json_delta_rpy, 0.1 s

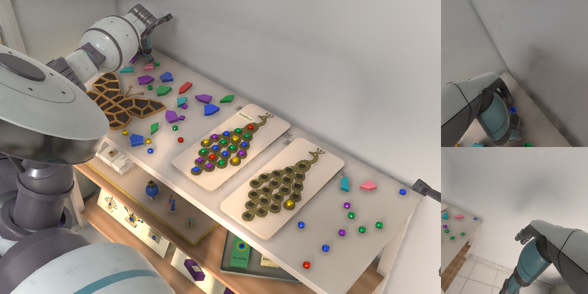R 719 -381 264, 0 0 -100, 100 0 0, 119, tips 21 -14 152, 30 130 154, 6 130 155. L 798 878 -2, 14 -1 -99, -4 -100 0, 15, tips 24 -33 133, 26 -83 135, 9 -54 93. Base. Camera 2 -543 1083, 45 56 -69, 77 -63 -1

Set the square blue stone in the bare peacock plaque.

{"left": {"position": {"x": 0.0, "y": -0.1, "z": 1.0}}}
